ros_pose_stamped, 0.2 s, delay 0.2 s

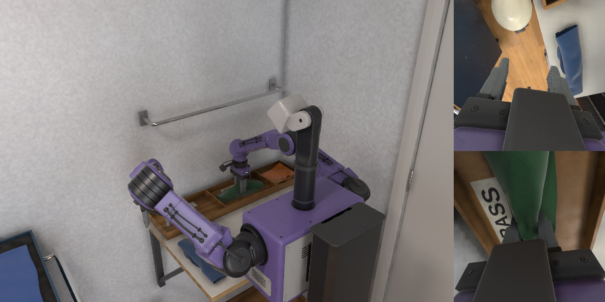R 645 -208 25, -1 0 -100, -100 -1 1, 28. L 483 283 152, 0 0 -100, -49 -87 0, 64. Base. Camera -599 695 1001, 74 -50 -45, -57 -82 -3
right_pose: {position: {x: 0.6452, y: -0.2082, z: 0.0254}, orientation: {x: 0.712, y: -0.702, z: -0.003, w: 0.001}}
right_gripper: {position: 0.0281}
left_pose: {position: {x: 0.4825, y: 0.2825, z: 0.1518}, orientation: {x: 0.967, y: -0.255, z: -0.002, w: 0.002}}
left_gripper: {position: 0.0637}
base: {forward: 0.0000, left: 0.0000, turn_left: 0.000}

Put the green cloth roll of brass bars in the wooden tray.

right_pose: {position: {x: 0.6451, y: -0.2080, z: 0.0310}, orientation: {x: 0.712, y: -0.702, z: -0.003, w: 0.001}}
right_gripper: {position: 0.0190}
left_pose: {position: {x: 0.4826, y: 0.2825, z: 0.1518}, orientation: {x: 0.967, y: -0.255, z: -0.002, w: 0.002}}
base: {forward: 0.0003, left: 0.0000, turn_left: 0.000}
